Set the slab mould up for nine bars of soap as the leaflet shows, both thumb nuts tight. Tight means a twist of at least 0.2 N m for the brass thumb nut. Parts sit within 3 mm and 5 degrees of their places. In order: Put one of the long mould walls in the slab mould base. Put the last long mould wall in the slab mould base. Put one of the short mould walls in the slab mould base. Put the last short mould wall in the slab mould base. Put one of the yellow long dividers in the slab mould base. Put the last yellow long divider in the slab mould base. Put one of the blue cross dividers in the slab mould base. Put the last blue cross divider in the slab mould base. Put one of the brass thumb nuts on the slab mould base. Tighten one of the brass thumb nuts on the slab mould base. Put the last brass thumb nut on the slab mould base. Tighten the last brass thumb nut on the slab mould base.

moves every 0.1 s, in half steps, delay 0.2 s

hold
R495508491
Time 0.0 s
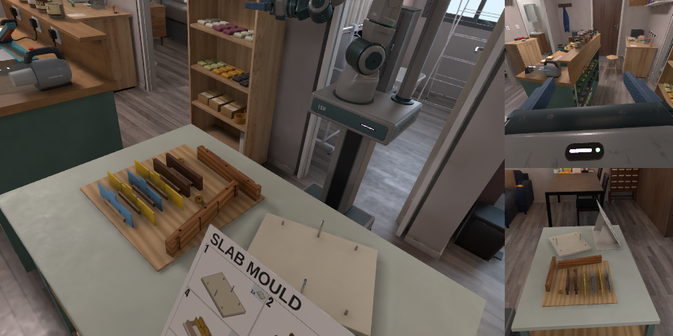C536 R506546552412508546546494589110e622484547

R494512487
hold
hold
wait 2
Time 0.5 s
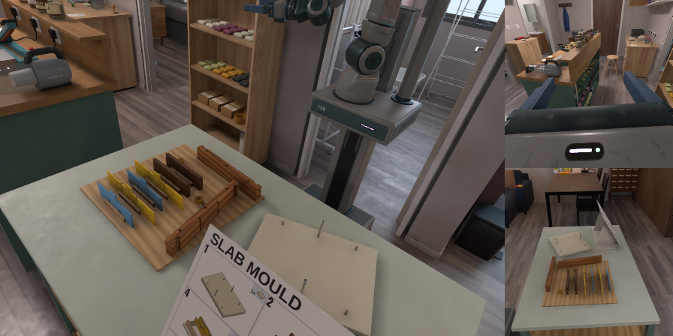C536 R506547550412508546546494589110e619484546

hold
B504500500
B513500500
B527500500
B540500500
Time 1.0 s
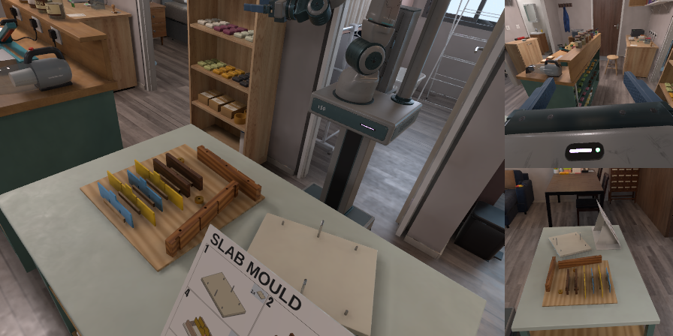C536 R505547549411508546546495589110e618484545

B550500500
B557500500
B561500500
B562500501
B561500501
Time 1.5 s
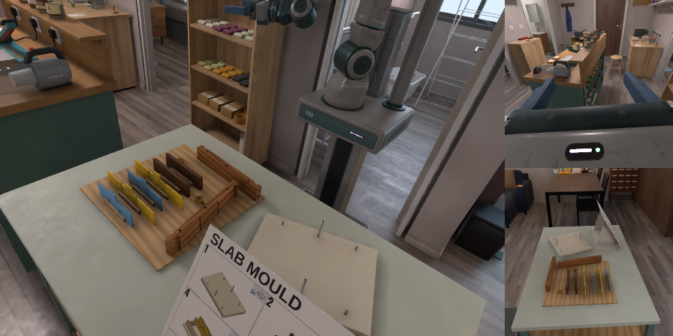C536 R483547526411508546546494589110e599484525

B556500501
B548500500
B537500500
B524500500
B511500500
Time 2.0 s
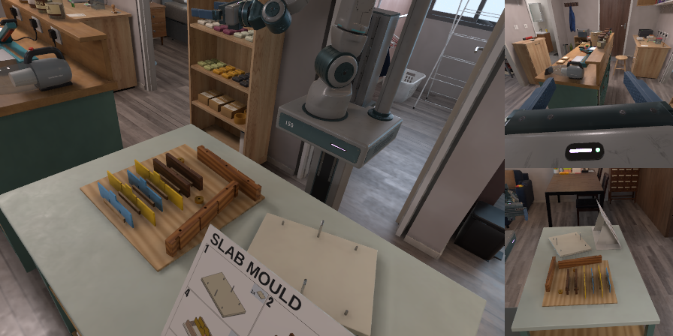C536 R466547508411508546546494589110e580484504

hold
hold
hold
hold
hold
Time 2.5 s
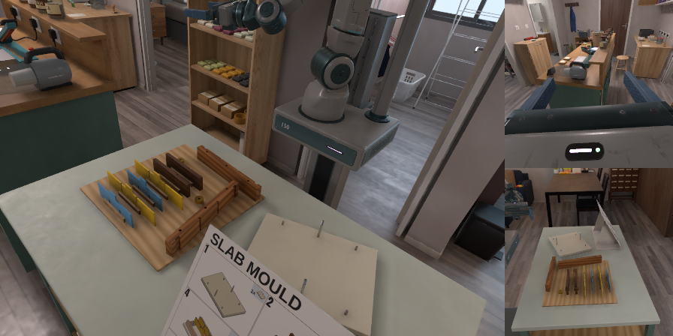C536 R465547506411508546546494589110e578484502

hold
R503504469497492496500
R508510434495484491500
R516514405494476487500
R517518386494470485500
R518520378495468483500
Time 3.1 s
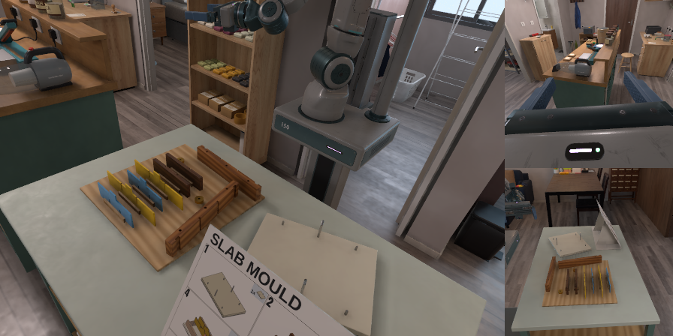C536 R466549497409513538538495592110e581484503

R519520374495468481500
R521518373495466481500
R521520373497466482500
R521520375497466482500
R521520375499468480500
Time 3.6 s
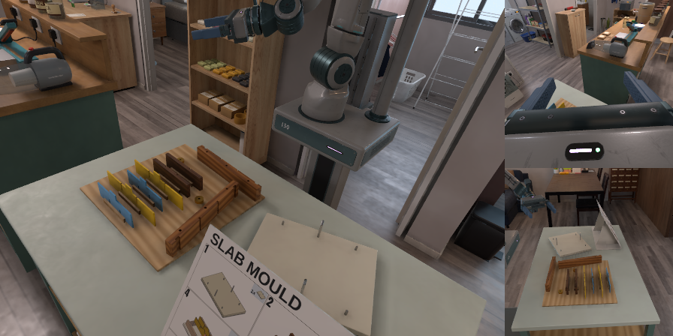C536 R472554463405529509508495600110e581484503

R523518375501468480500
R523518375501466482500
R524520377501466482500
R524520377503466481500
R524518377505466481500
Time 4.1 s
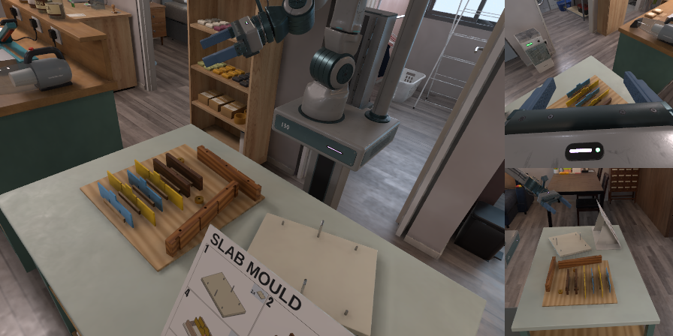C536 R478559430413546482478496597110e573484498

R524518377505466483500
R526518379507466483500
R526518379507466483500
R524518379508468485500
R524518381510468484500e425526449
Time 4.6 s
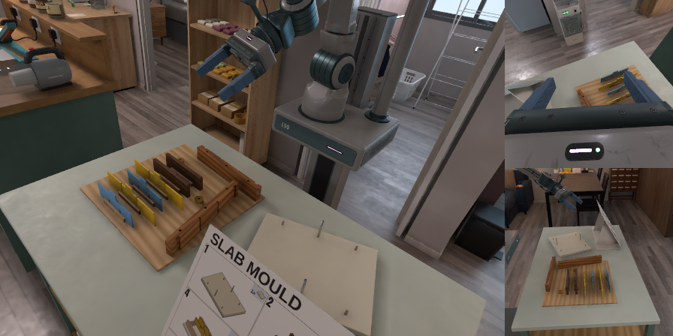C536 R485564396431561461448497586110e558486487

R524518381512466484500
R523518383512466486500
R525518383512468488500
R525518385512468488500
R523518385514466488500
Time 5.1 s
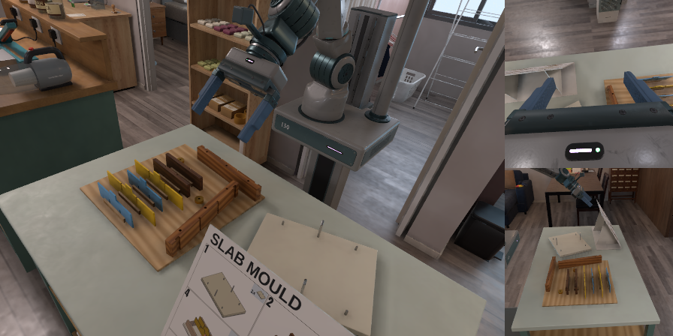C536 R493570360457575450423498563110e537496471

R523518385515466490500
R523518385515468492500
R524516391515470492500
R519514410511474494500
R510510436508482497500
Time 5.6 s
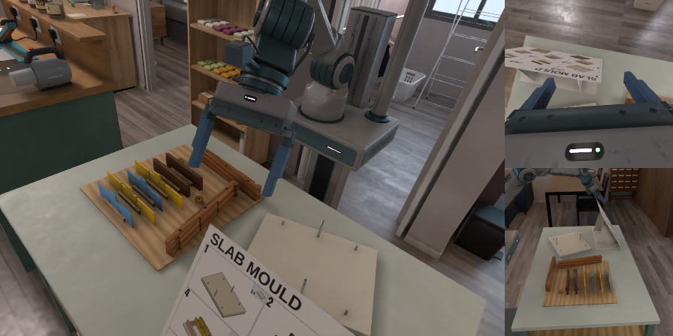C536 R499574332479585452408499539110e522522445

R505502467504490497500
hold
R498498500
hold
R499500504500502502489
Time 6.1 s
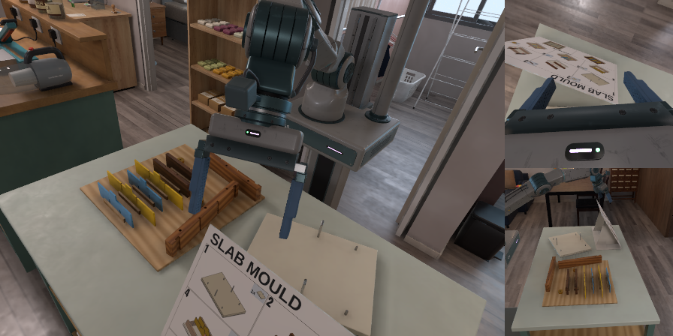C536 R502576320487588455404500528110e525533434

R492510526498504502500
R484522553496506501481
R478536578496506501500
R475544589494508501487
R476552593494510501500
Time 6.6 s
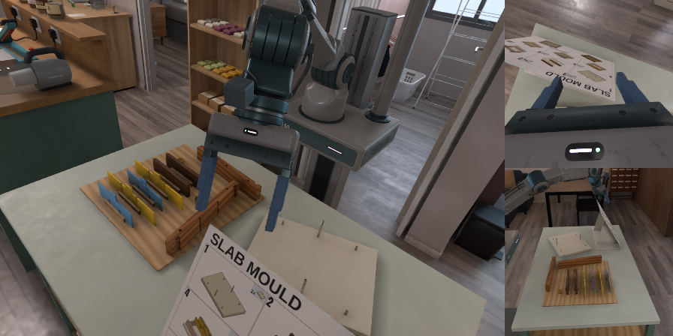C536 R500580328485587453405500531084e519524445

R476556593496510501490
R477560590496508503500
R477564587496508503492
R477566587496508501500
R477570585498508500495
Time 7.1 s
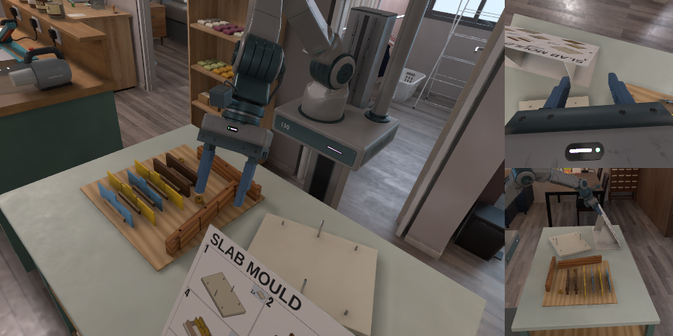C536 R492596355478584450408500540053e517511464

R476572583498508502500
R479572576496508503497
R484556557
R490540540498504500500
R493538531500504500500
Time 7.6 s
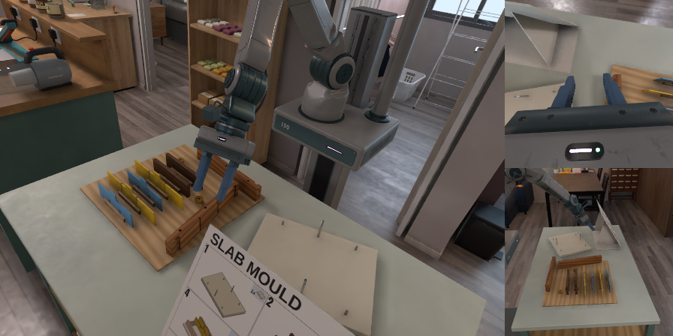C536 R486613375474582449411500546045e523506466

R496534529
R493538535500504500500
R486556551498506502500e558518426
R479574562496508503500e535536426
R474582567497508505500e512548431
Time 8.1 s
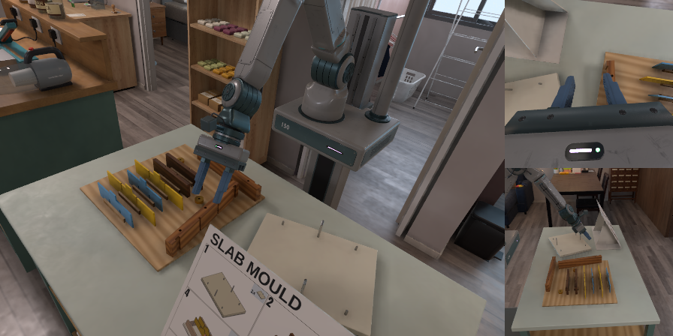C536 R484624384472581449413501549045e538506451

R479580558499506504500e497554440
R489568536498504502500
R496552515
R499528504
hold
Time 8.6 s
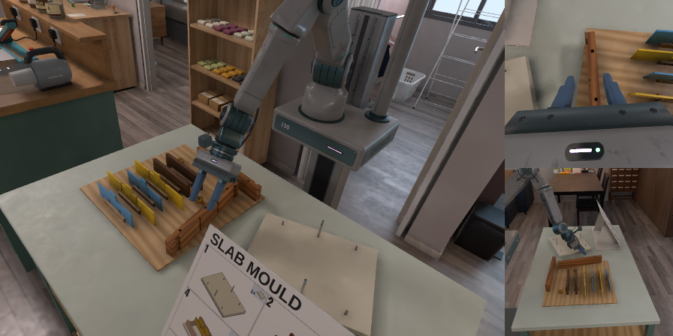C536 R480643398468579448415500553045e538519437

hold
hold
R501524506502500500500
R502548512504500499500
R500554510
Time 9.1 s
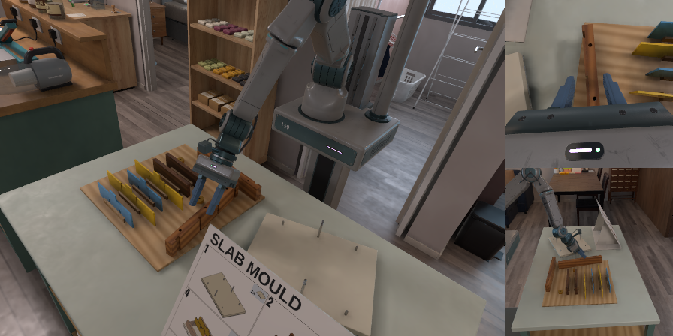C536 R480646398467579449415500553045e537521435

R499544504
R500524502
R500508500
hold
R500500502500500500460
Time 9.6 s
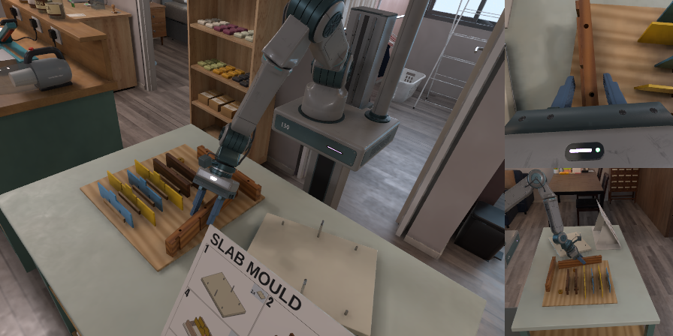C536 R480656400468580450415499553045e535529430

R500500502500500500460
R500500500500500500460
hold
hold
hold
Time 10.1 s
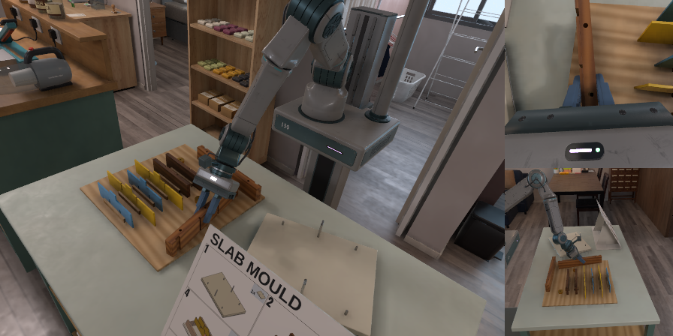C536 R480656400468580450415499553022e535529430

R500474500
R500446500
R500420500
R504412497500498500500
R521420481500484500500
R543436461500468500500
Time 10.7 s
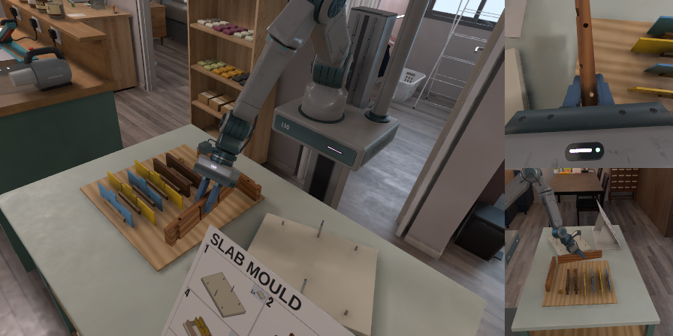C536 R481640399469580449414499552022e538516439

R564462442500452500500
R580486429500438500500
R586498426500434498500
R588498426500434498500
R590498428500432500500
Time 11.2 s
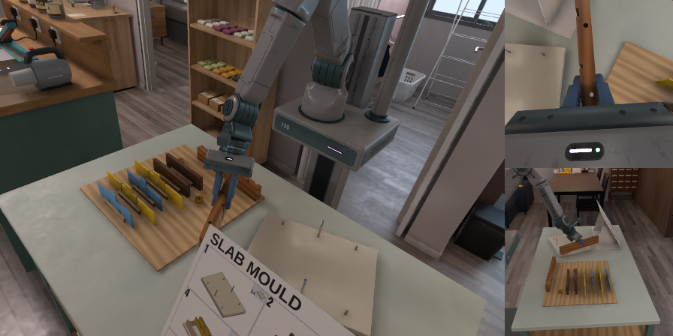C536 R498633384494581441400500509022e538510446

R592500427500432500500
R590498430500434498500e516532457
R587498432500434498500
R585498434500434500500
R585498434500434500500
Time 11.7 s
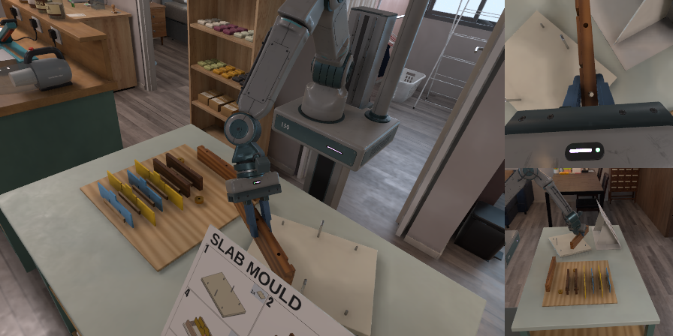C536 R522633364531580449414500448022e540518437

R583498435500436500500
R578500440500440500500
R560506454500452500500
R540510470500468498500
R520508485498484498500
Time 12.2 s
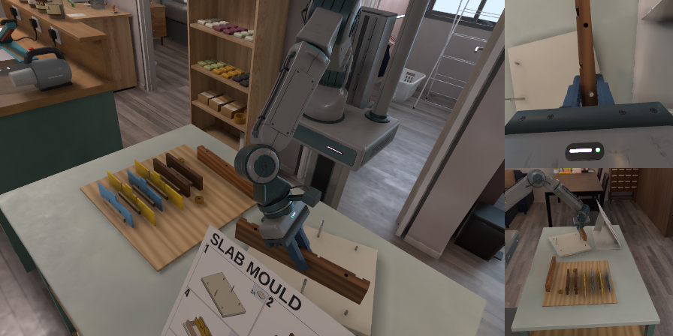C536 R543633348553581475456501410022e545532424

hold
hold
hold
hold
R502502502
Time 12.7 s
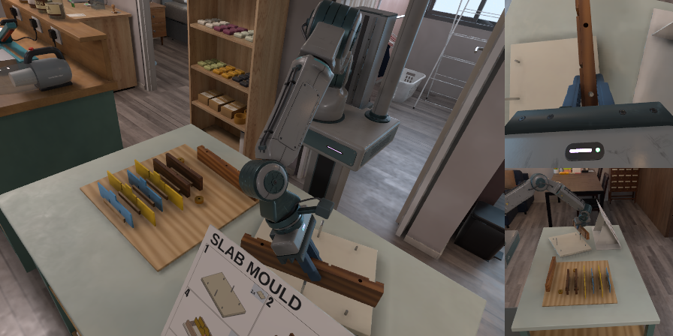C536 R545635346556580478462501407022e545535422

R505506503
R507508503
R504508501
R502510502
R500510500
R500510500
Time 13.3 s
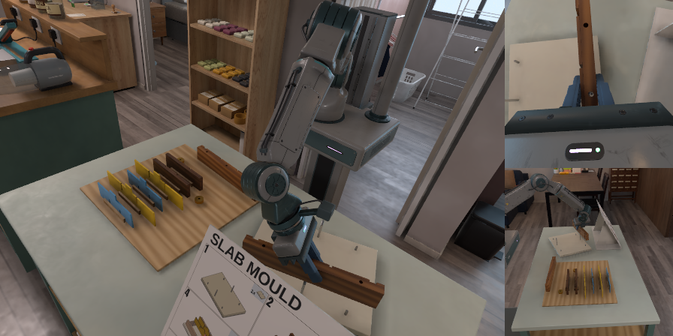C536 R546637347556580478462501407022e545536422

R500508500
R500510502
R500510502
R500510502
R498506502
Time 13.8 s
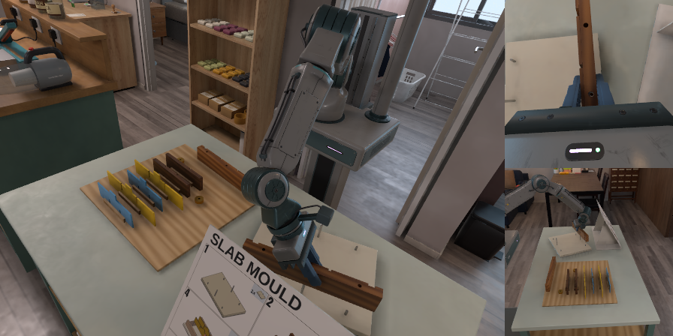C536 R547640347556580478462501407022e545538421

R496502501
R496500499
hold
R500500498
hold
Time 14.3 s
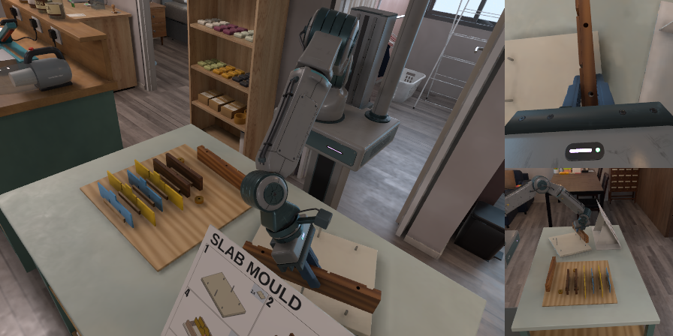C536 R546641347556580478462501407022e544539421

R502500500
R502502502
R500506502
R498510502
R498516500
R500500500
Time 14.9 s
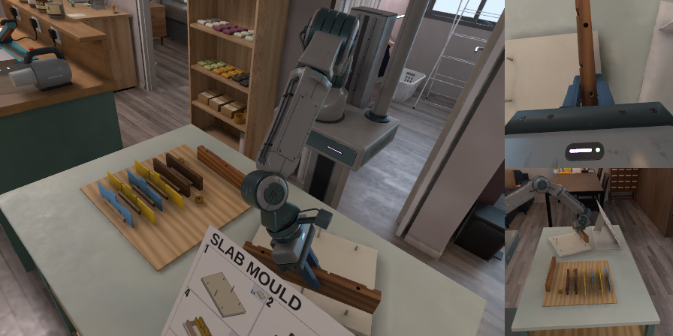C536 R546641347556580477462500407022e544539421

hold
R500500500
hold
hold
hold
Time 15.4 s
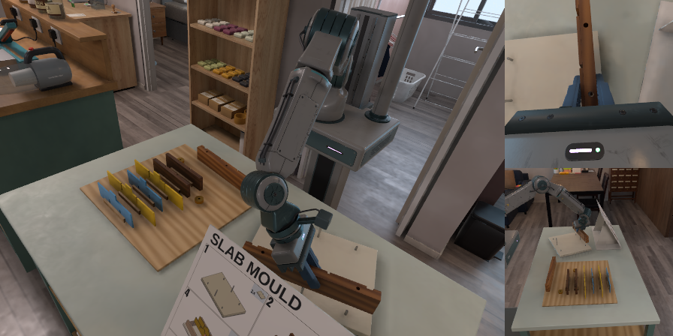C536 R546641347556580478462501407022e544538421

hold
R503500504
hold
R498502500
R496500499
R497498496
R500498498
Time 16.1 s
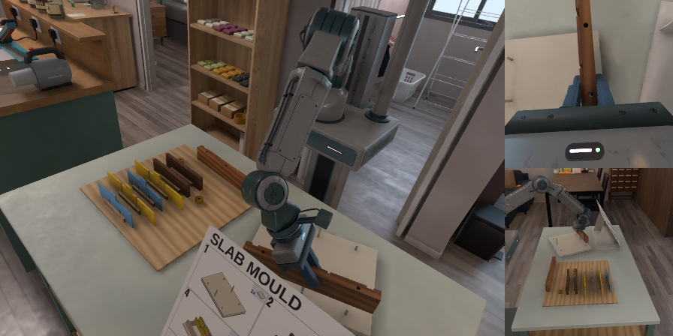C536 R546642347556580478462501407022e544539421

R501498504
R499498506
hold
R498498500
R498502500
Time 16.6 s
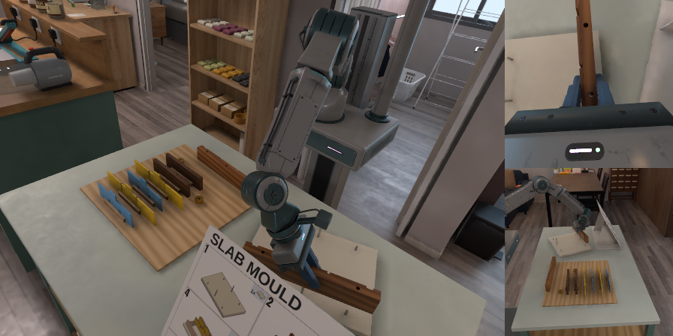C536 R547642347556580477462500407022e544538421

R496508503
R496510503
R496510503
R496510503
R496512503
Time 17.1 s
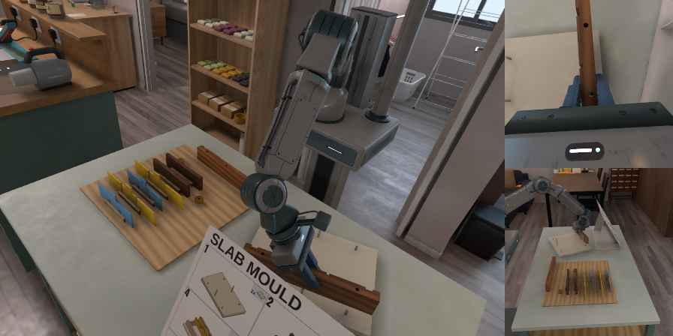C536 R547643347556580478462501407022e543540420

R496512503
R496512503
R496512503
R496510503
R496510503
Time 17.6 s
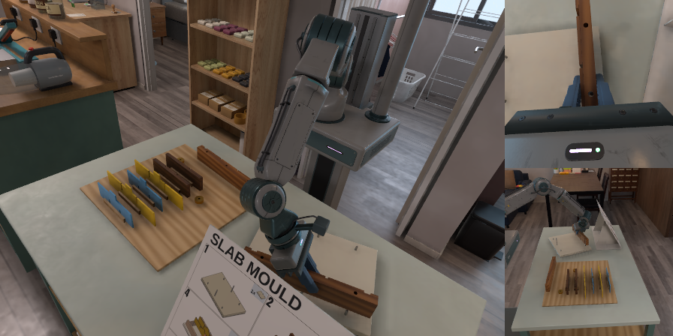C536 R547647347556580478462501407022e543542420

R496512503
R496512503
R496512503
R496510503
R496512503
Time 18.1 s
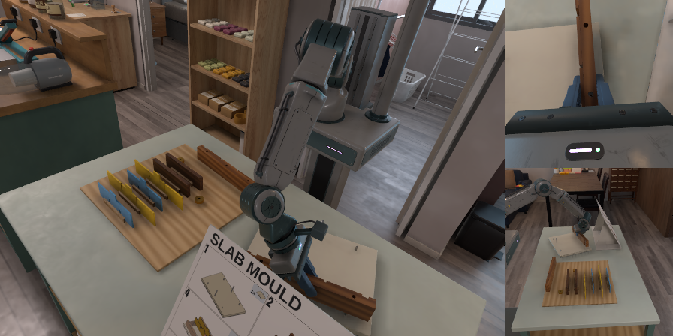C536 R547650347556580478462501407022e542544419

R496512503
R496510501
R496510501
hold
hold
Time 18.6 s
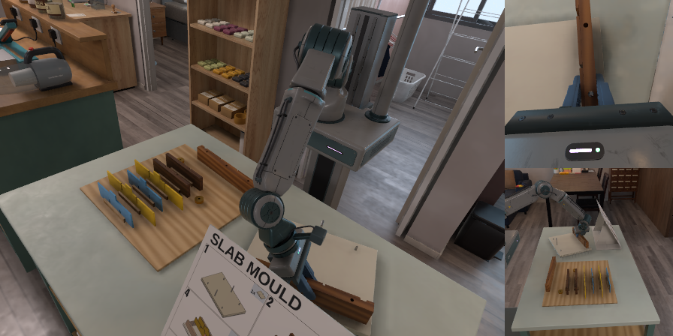C536 R547653347556580478462501407022e542546418

R500498500
hold
hold
hold
R498500502500500500518
hold
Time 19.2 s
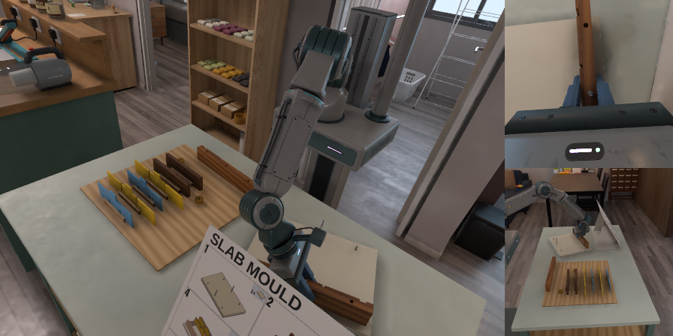C536 R546653347556580478462501407022e542546418

R496502503
hold
R498498500
R500476500
R500450502
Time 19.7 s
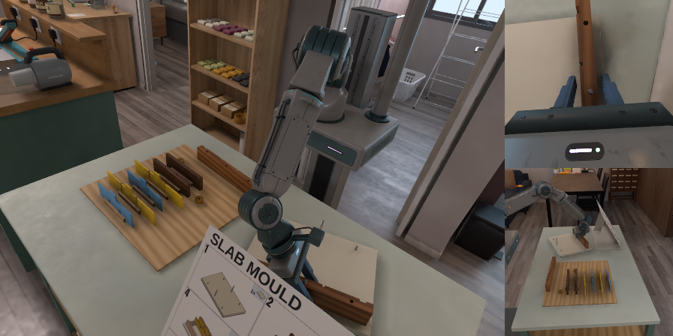C536 R546653347556580478462501407040e542546418

R498428510503494504500
R489420524504484512500
R471446559507460529500
R452482596510438549503
R440502612505426560500
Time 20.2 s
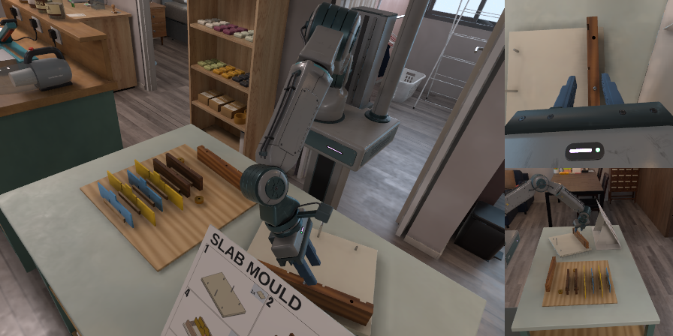C536 R543637353549586487476499403040e546533423

R436506613500422563500
R436504611492420554500
R440502608488420540500
R444504608491420524500
R448504609497420509500
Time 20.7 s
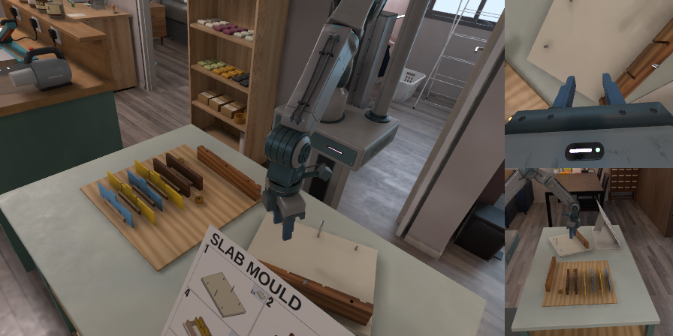C536 R527638383504600502546500411043e557515433

R450504609500422502500
R450502609500422500500
R452502609502422500500
R452502609502422500500
R452502609510422498500
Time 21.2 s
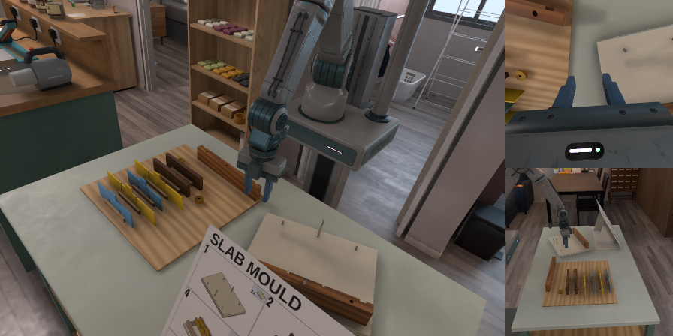C536 R512638415500600501596500472043e542506450

R452502612520422499500
R449502615539422506500
R445502620557422516500e535514452
R443502616563424527500
R441504606555430532500
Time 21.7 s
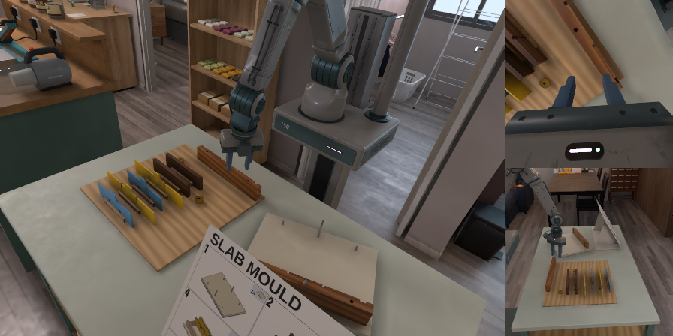C536 R500639443490596525593500538043e538504454

R458518571534450523500
R479532532514474512500
R491528509
hold
hold
